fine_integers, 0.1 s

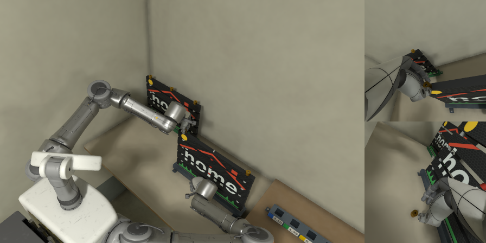R 551 -196 76, 0 0 -100, 71 70 0, 34, tips 14 26 134, 25 76 135, 7 75 135, -11 43 71. L 692 -25 329, 0 0 -100, -96 -27 0, 11, tips 16 -36 133, 25 -64 135, 6 -63 135, -11 -45 62. Base. Camera -131 -519 1270, 62 39 -68, 56 -83 4
55143,-19641,7588,-12162,-28956,-50,3365,1449,2565,13393,2547,7556,13519,665,7545,13513,-1098,4346,7116,69206,-2473,32891,25050,-18957,-2,1120,1629,-3636,13335,2508,-6438,13511,565,-6315,13462,-1089,-4500,6161,0,0,0

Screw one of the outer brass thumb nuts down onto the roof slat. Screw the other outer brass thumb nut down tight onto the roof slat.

55128,-19604,7608,-12164,-28960,-45,3359,1496,2606,13394,2545,7560,13517,663,7548,13510,-1097,4353,7117,69272,-2492,32886,23349,-21023,-28,0,1920,-6839,11891,2231,-4538,12710,534,-4796,12701,-1087,-4537,6099,-1,-8,-2
